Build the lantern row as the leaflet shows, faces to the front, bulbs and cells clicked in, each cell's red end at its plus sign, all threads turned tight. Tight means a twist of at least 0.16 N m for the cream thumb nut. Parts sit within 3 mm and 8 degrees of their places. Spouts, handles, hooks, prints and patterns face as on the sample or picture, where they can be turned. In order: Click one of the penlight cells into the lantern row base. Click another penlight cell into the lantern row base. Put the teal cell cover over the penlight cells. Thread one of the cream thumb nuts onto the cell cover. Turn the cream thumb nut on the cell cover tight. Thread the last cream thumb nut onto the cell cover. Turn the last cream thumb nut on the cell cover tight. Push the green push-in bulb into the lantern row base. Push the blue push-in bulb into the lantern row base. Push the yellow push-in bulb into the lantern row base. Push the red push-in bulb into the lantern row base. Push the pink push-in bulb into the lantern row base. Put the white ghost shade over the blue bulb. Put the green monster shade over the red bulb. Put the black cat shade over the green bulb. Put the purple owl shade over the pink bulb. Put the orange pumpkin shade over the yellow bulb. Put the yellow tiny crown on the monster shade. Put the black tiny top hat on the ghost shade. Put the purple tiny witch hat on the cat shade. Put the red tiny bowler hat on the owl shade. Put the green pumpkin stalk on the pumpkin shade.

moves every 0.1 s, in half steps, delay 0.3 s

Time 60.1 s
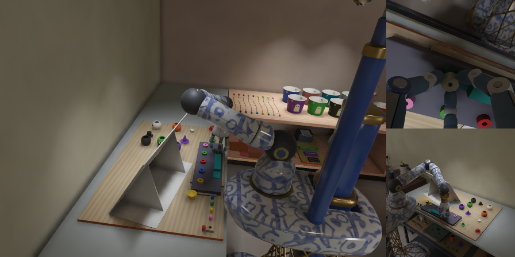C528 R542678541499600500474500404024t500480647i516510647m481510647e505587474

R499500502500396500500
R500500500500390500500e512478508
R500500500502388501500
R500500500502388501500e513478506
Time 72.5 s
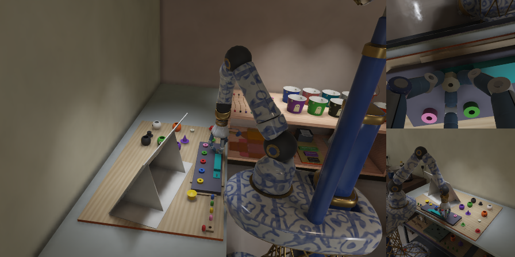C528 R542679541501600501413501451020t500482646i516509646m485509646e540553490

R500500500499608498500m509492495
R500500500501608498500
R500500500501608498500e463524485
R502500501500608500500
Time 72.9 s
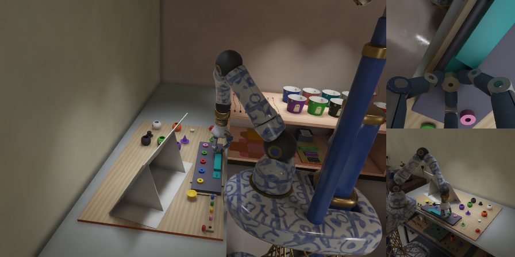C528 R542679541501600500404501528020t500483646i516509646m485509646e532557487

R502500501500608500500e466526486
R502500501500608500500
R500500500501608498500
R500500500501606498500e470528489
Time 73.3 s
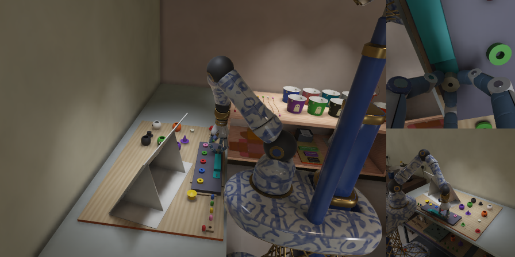C528 R542679542501600500446501584020t500482646i516509646m485509646e526560484

R500500500500606500500
R502500501500608500500e475528493
R502500501498608499500
R500500500500608500500
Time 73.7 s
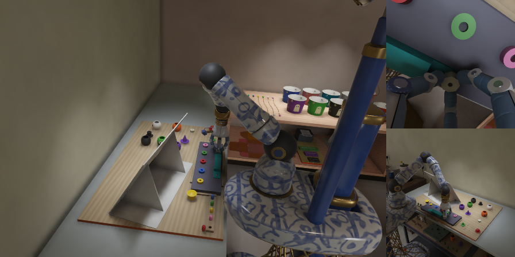C528 R542679542500600499533501595020t500482646i516509646m485509646e518567481

R500500500501608498500e476528489
R500500500501608498500
R500500500500608500500e480528490
R500500500500608500500
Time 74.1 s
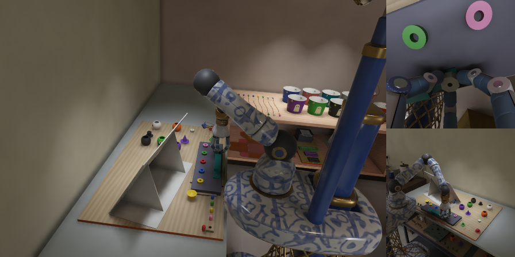C528 R542679541499600499591501541020t500482646i516508646m485508646e514573479

R500500500499608498500
R500500500500608500500e486524492
R502500501500608500500
R499500502501608498500
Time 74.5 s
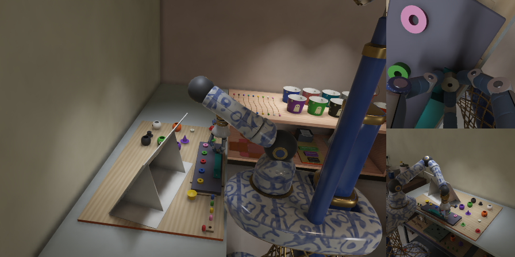C528 R542680541499600499593501463020t500482646i515509646m484508646e510579477

R499500502501608498500e486524492
R502500501500608500500
R502500501500604500500e489522495
R501500502498580499500
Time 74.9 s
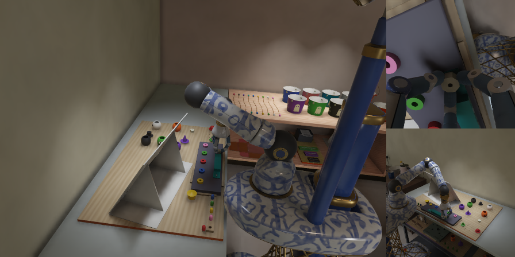C528 R542680541499600501537501407020t500482646i515509646m484509646e507583475

R501500502499554498500
R501500502500528500500
Ri492493495
hold
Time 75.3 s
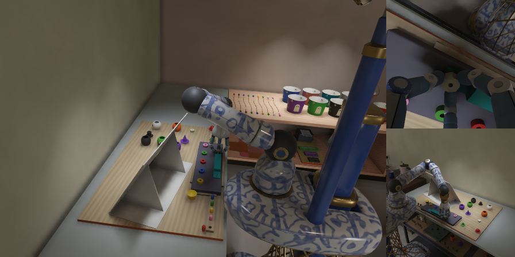C528 R542680541499600501481501402020t500483646i515510646m484509646e505586475

hold
Rt500503499i495496498m505496498
R502498501t500501500i499500500m500500501
R502496501t500499500i501501500m499500500
R502494501t500498500i501501500m499501500
R502490501t500498500i502501500m498501499
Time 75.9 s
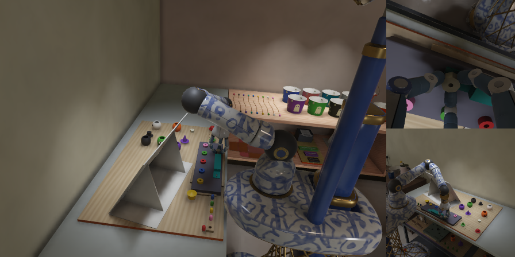C528 R542679541499600501473501404021t500482646i516510646m484510647e505587475

R500488500500494500500t500497500i502501500m498501499
R500492500500466500500t500496500i504502500m496502499e501492496
R500496500500432500500t500496500e504490501
R500500500500408500500t500497500
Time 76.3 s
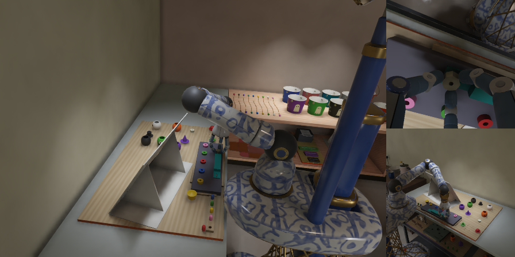C528 R542678542499600501475501403026t500480646i518511646m481511647e506585474

R500500500500392500500
R500500500500386500500i501500500e513476506
R500500500499386502500
R500498500499384502500e514476508
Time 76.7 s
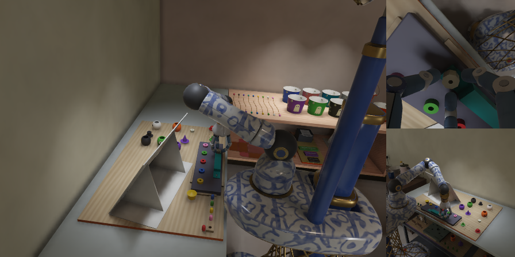C528 R542677542499600500538501407034t500475646i521513646m478513646e507581475

R500498500501384502500
R500500500502384501500
R500500500500384500500e519476507
R498500499500384500500
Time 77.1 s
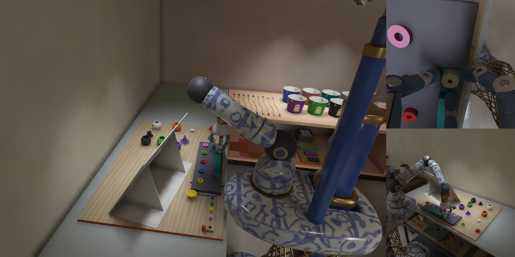C528 R542677542499600500595501469034t500475646i522513647m478513646e511576477

R500500500499384502500e521474508
R500498500499384502500
R500498500499386502500
R500498500500384500500e524472509
